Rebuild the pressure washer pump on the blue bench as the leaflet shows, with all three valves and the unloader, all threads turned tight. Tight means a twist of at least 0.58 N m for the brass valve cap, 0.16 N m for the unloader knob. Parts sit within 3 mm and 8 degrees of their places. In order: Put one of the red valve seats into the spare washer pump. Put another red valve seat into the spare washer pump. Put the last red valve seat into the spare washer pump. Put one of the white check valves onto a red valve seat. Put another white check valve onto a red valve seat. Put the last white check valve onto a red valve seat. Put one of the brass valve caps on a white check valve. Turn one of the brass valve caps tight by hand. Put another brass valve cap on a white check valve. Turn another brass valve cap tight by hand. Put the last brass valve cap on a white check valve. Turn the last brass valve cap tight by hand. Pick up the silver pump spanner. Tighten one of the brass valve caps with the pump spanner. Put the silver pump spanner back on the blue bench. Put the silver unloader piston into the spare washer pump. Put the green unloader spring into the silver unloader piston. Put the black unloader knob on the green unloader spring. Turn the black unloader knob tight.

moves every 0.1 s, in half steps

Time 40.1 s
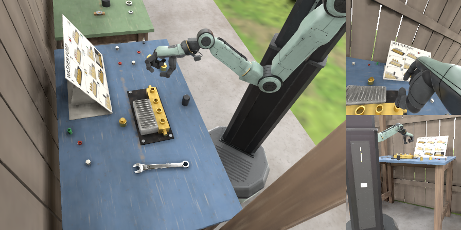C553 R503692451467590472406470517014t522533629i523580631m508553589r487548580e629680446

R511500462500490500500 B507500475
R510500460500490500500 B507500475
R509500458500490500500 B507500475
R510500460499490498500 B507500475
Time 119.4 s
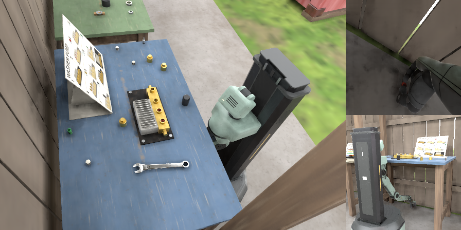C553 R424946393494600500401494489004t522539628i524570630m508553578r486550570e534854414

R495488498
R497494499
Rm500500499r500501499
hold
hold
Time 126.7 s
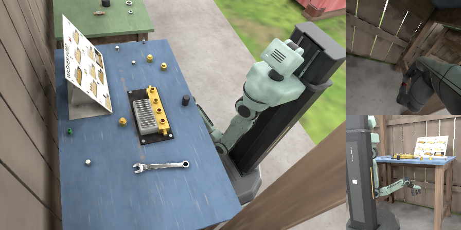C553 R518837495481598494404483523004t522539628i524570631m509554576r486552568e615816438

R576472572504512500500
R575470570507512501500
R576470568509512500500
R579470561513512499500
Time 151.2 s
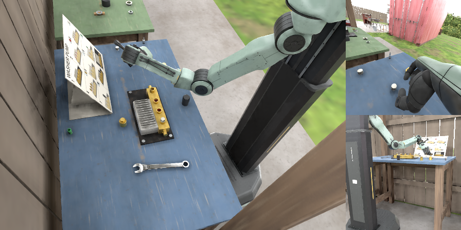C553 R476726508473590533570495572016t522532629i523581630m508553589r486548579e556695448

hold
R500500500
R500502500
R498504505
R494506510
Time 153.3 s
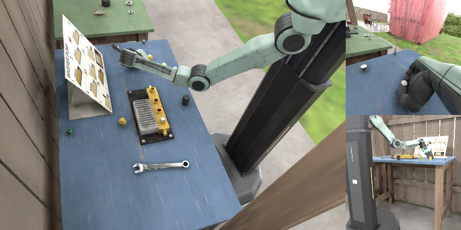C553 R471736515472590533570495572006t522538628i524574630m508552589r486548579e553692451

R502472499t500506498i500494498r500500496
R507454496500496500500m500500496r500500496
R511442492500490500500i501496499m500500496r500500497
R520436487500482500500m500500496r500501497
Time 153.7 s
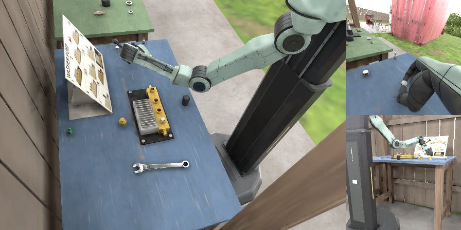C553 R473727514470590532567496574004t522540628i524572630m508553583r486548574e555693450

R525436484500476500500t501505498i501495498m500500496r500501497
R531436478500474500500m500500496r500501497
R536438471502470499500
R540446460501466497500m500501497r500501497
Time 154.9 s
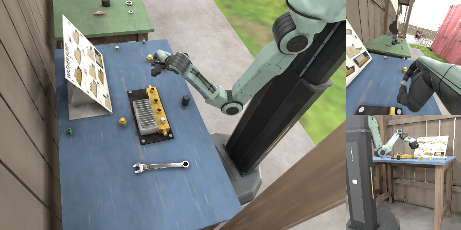C553 R499708472460591511497487599004t522540628i524572630m508554576r486551567e595714436

R528514398498462501500
R524514398496462500500
R519514398493462499500
R517516397491462500500
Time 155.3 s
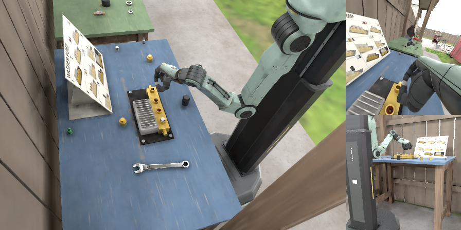C553 R505711450459591498469488594004t522540628i524572630m508554576r486551567e609716434

R516518400489462501500
R513518408491464500500
R510522419493468499500
R506526440493476499500
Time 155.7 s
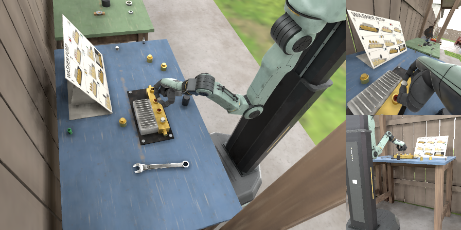C553 R508714431460590484449492585004t522540628i524572630m508554576r486551567e618716435

R503532469
R501528490496496500500
R501516497
hold
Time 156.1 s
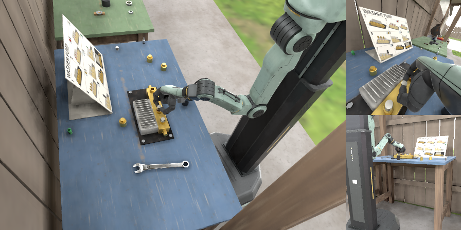C553 R509720425462590479442495581004t522540628i524572630m508554576r486551567e622716437

hold
R498502501
R498506501
R500508500502498499500
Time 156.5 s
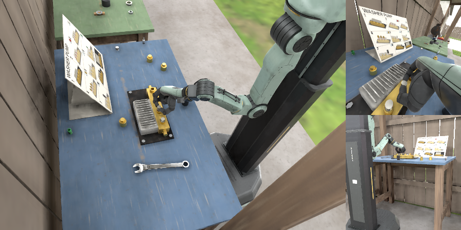C553 R508721425462590478442495581004t522540628i524572630m508554576r486551567e622716437

R500510500
R500510500500500500500
R500508500
hold
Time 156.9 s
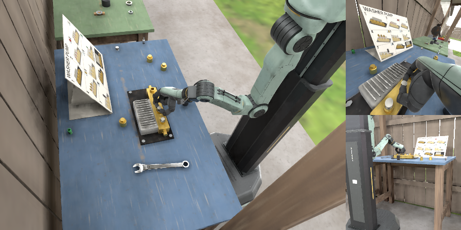C553 R509722425462590478441495581004t522540628i524572630m508554576r486551567e623716437

hold
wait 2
Rt500503499i500498499
Rt499500500i500499500
Rt500499500i500501500
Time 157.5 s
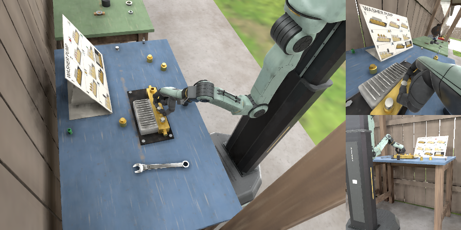C553 R509723425462590478441495581004t522539628i524572630m508554576r486551567e623716437

R500502500500498500500t500499500
Rt500499500i500501500
Rt500498500i500501499
Rt500494502i500505499
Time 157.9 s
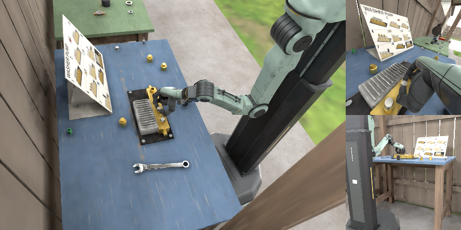C553 R509723425462590478441495580006t522538628i524573630m508554576r486551567e623716437

R500500500500498500500t500493502
R500492500t500494501i500503500
R500482500500500500500
R498464501500502500500t500501499i500501501m500499506r500498505
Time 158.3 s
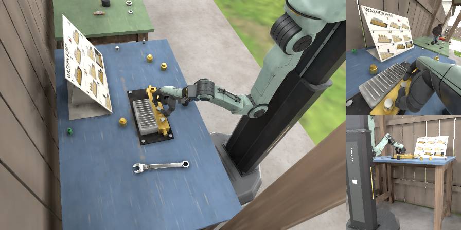C553 R509721425463590478440495580015t523531629i524578629m508554576r486551567e622716437

R497452506502504499500t500501500i499503501m500498509r500497508
R490454531509510500500m500498509r500497508
R481464556513514499500t500499500m500500507r500499507
R474478574513514499500
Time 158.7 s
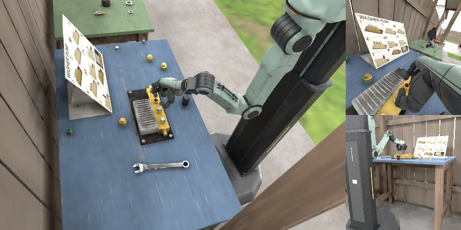C553 R506711432462591485445491583015t522532629i523581630m508551587r486548577e614716435

R470488583513514499500m500501503
R472496577510514501500r500500501
R478500564507512501500r500500501
R485502547504508500500
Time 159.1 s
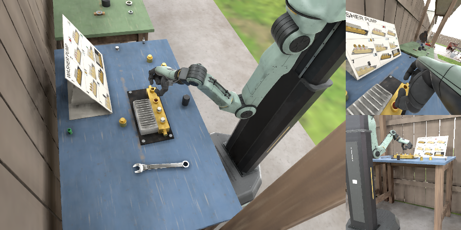C553 R501710448461592495453485587016t522532628i523581630m508552589r486548579e608716434

R489502534503506501500
R494502517
R498500505
R500500500
hold
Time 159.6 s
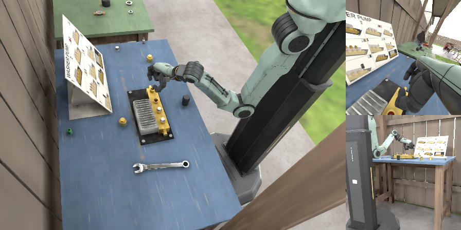C553 R499710453461592497456484588016t522532628i523581630m508552589r486548580e607716435

R498500501
R496496509502502499500
R490488519503504501500
R482480533503508501500
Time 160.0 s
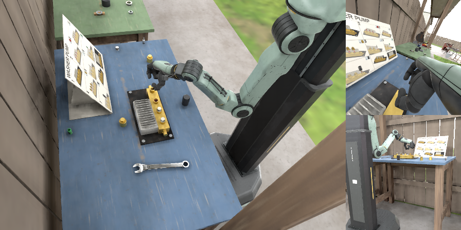C553 R497709456460592499458483589016t522532628i523581630m508552589r486548580e605716435

R478474547504512500500
R471468559507514501500
R463464570508516502500
R459466579507518501500
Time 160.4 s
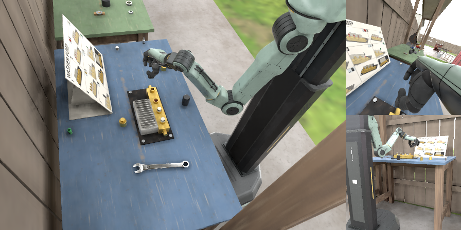C553 R491702468460591506466479592016t522532628i523581630m508552589r486548580e594714436

R457472583507520501500
R454482587505520502500
R455490589505520504500
R455498589503518505500
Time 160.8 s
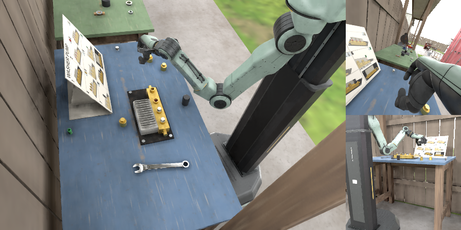C553 R481698488461591515480476595016t522532628i523581630m508552589r486548580e580709441

R455508589500518504500
R455516589497518504500
R455522589497516504500
R457530588496514505500
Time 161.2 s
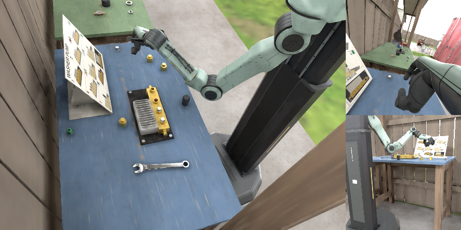C553 R470702510462590518495478597016t522532628i523581630m508552589r486548580e570704449

R458536585492514507500
R461544583490512508500
R464552579488510507500
R464556575486508508500
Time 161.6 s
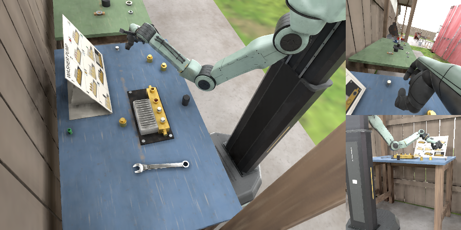C553 R461712528459590514504487599016t522532628i523581630m508552589r486548580e563698458

R465556569486506508500
R469554556489504508500
R475548541492504507500
R481540524
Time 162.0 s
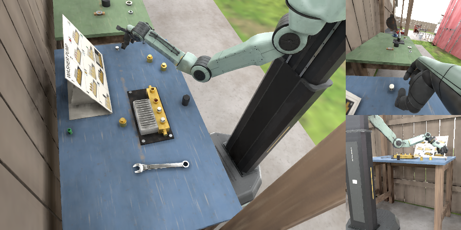C553 R455723540456590508507495600016t522532628i523581630m508552589r486548580e558691466

R484530509499500503500
R491518500
hold
hold
hold
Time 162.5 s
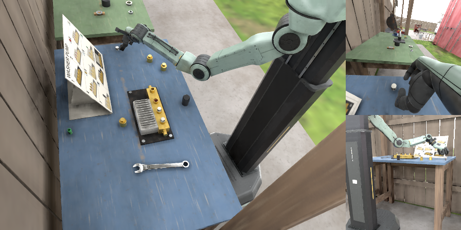C553 R453726540455589508507495600016t522532628i523581630m508552589r486548580e557690467

R496504500
R489508501
R481512503
R478516505
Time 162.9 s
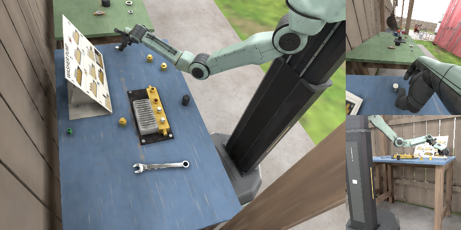C553 R452727541455589508507495600016t522532628i523581630m508552589r486548580e555688467

R478524505
R478528505
R483530502
R488524502t500501500i500499500
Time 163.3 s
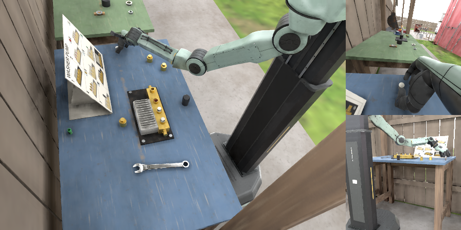C553 R446734542455589508507495600016t522532628i523581630m508552589r486548580e551684469

R491518500t500505500i501495500
R494510501t500508500i501492500
Rt500510500i501490500
R500502500t500500499i500500499
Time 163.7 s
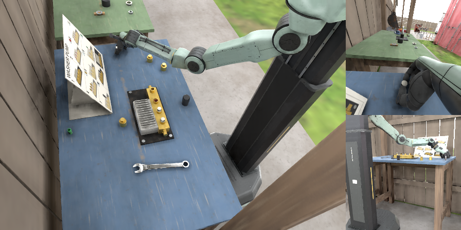C553 R445737542455589508507495600005t522539629i524573630m508552589r486548580e549682469

Rt500500499i500499499m500500497r500501497
Rt500502498i500497498m500499496r500500496
Rt500504499
Rt501505499i501496499m500500496r500500497
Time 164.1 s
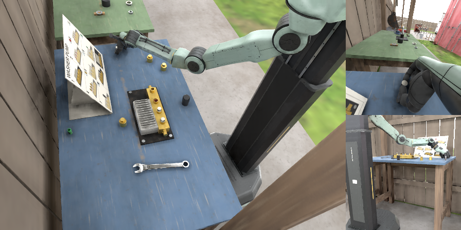C553 R445737542455589508507495600004t522539628i524572629m508552586r486548576e549682469

R500496500i501496499m500500496r500500497
R500488500i501495499m500500496r500500497
R502478499t500505498m500500496r500501497
R505464493m500500496r500501497
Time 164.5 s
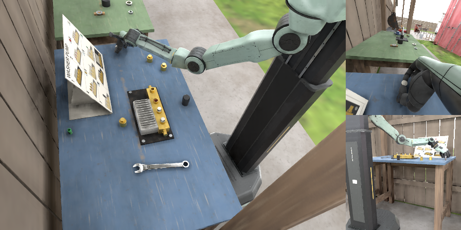C553 R445734542455589508507495600003t523540628i524572630m508552581r486549572e549683469

R509450484502498499500i500495498m500500496r500501497
R517438468506496499500
R525436454510496497500m500501498r500501498
R532434441511494494500
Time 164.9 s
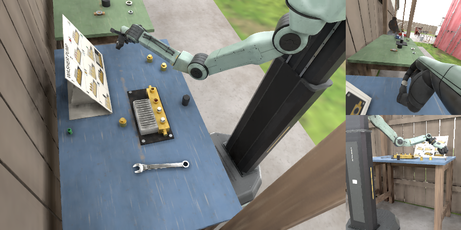C553 R448724537455589510505492600003t522540628i524572630m508552577r486550569e554689464

R534430433511492494500
R537432430511492494500m500501499r500501499
R540434428511492494500
R543440424511490496500
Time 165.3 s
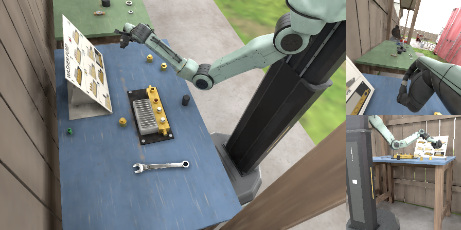C553 R456708523458589515500483599004t522540628i524572630m508553576r486551568e560696456

R545448420509488495500
R548456417506488494500
R549462414506486494500
R549472411504484495500
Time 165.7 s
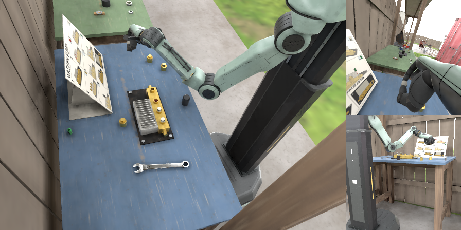C553 R467696503459589518489476596004t522540628i524572630m508554576r486551568e567703447

R549478411503482496500
R551486410502482495500
R553494409500482496500
R553504409496482497500
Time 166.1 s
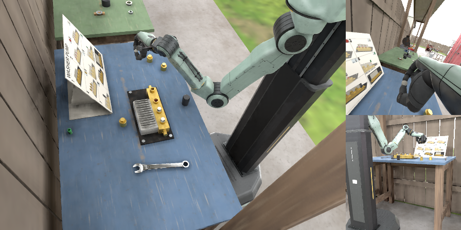C553 R479693483459590514476474594004t522540628i524572630m508554576r486551568e577708440

R551512410494480497500
R550522413492478498500
R550532416488478500500
R549542418484478500500
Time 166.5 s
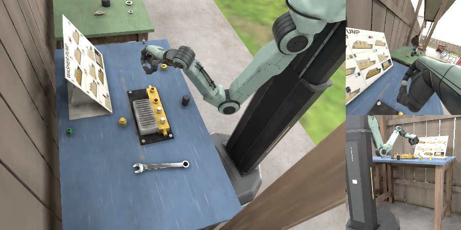C553 R490697463458591503462479590004t522540628i524572630m508554576r486551568e591713436

R546550422483478498500
R544556426483478498500
R541560429482480501500
R535558440484482500500
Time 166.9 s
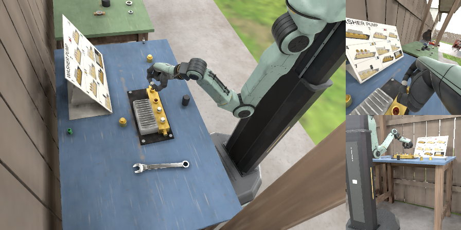C553 R500709446459590486448490585004t522540628i524572630m508554576r486551568e610716435

R530554454487484501500
R517546472491490500500
R505538488
R501524497t501505499i501494497
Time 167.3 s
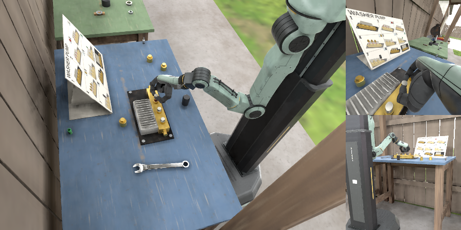C553 R504719439460589477442495581004t522540628i524572630m508554576r486551568e621716436

hold
hold
hold
R500502500
